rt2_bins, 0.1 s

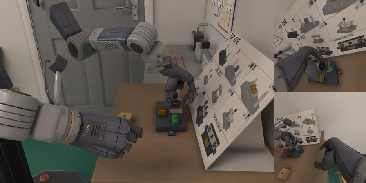R 447 -294 151, 20 72 -67, 96 -26 0, 31, tips 15 15 125, 15 79 125, 6 44 74, -10 40 66, -21 39 60. L 593 -59 98, -1 0 -100, -93 -38 0, 42, tips 15 -15 124, 23 -73 125, 5 -71 125, -10 -42 57, -22 -41 52. Base. Camera 511 -722 468, -7 89 -45, 100 6 -3

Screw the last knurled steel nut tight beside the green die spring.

0 128 128 128 128 128 128 172 128 128 128 128 128 128 128 128 128 128 128 128 128 128 128 129 132 127 128 128 136 113 128 128 128 128 128 128 128 128 128 128 128 128 128 128 128 128 128 128
